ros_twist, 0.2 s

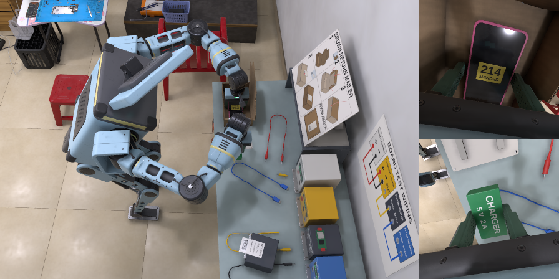R 538 -184 129, 0 0 -100, 100 -1 0, 44. L 559 119 15, 0 0 -100, -100 0 0, 78. Base. Camera 402 -1023 1679, 1 50 -87, 100 -3 0

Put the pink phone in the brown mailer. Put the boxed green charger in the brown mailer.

right_twist: {linear: {x: 0.000, y: 0.000, z: 0.000}, angular: {x: 0.00, y: 0.00, z: 0.00}}
right_gripper: {position: 0.035}
left_twist: {linear: {x: -0.004, y: 0.002, z: 0.163}, angular: {x: 0.00, y: 0.00, z: 0.00}}
left_gripper: {position: 0.078}
cmd_vel: {linear: {x: 0.000, y: 0.000}, angular: {z: 0.00}}
